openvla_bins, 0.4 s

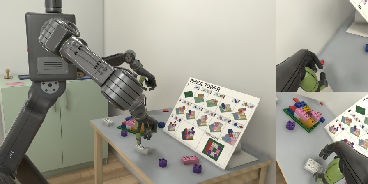R 22 196 1179, -3 96 26, 54 -20 82, 45, tips 15 17 125, 23 77 126, 6 77 125, -10 40 66, -21 39 59. L 55 -6 1604, -2 97 26, -99 2 -14, 2, tips 18 -35 107, 18 -60 108, 6 -43 74, -10 -40 66, -22 -39 60. Base. Camera 549, 3 -97 -26

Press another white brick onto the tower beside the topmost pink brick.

127 150 135 128 128 128 87 128 133 128 128 123 128 128 124 128 128 127 128 128 128 128 128 128 128 128 128 128 4 128 128 128 128 128 128 128 128 128 128 128 128 128 128 128 128 128 128
